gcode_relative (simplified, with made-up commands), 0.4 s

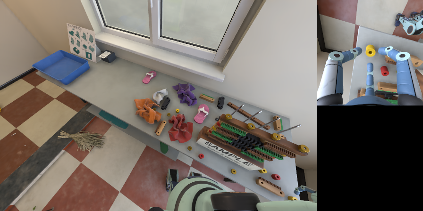R 41 -502 48, 0 1 -100, 58 82 0, 46, tips 0 -31 147, 27 16 147, -27 15 146. Base. Camera 42 220 774, 54 8 -84, 14 -99 0

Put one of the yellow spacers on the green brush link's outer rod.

G91 G1 X-0.4 Y1.6 Z-19.8 A0.0 B0.0 C0.0 S32.0
M100 (thumb) 0.0 10.2 -0.3
M100 (index) -7.7 -3.9 0.7
M100 (middle) 7.6 -4.1 0.1
